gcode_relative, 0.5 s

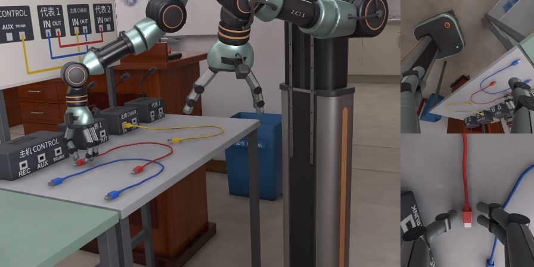R 470 -347 805, 4 2 -100, -50 87 0, 28, tips 0 -23 146, 12 22 147, -12 23 146. L 316 157 999, -7 -36 -93, 93 -36 7, 126, tips 0 75 145, 12 -74 147, -12 -74 147. Base. Camera 853 922 1194, -51 -82 -26, -84 54 -6

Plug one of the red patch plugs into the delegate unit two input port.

T1 G91 G1 X-0.1 Y0.4 Z-6.7 A0.0 B0.0 C0.0 S27.1
T1 M100 (thumb) 0.0 2.5 0.0
T1 M100 (index) 0.0 -1.8 -0.2
T1 M100 (middle) 0.0 -2.3 -0.4
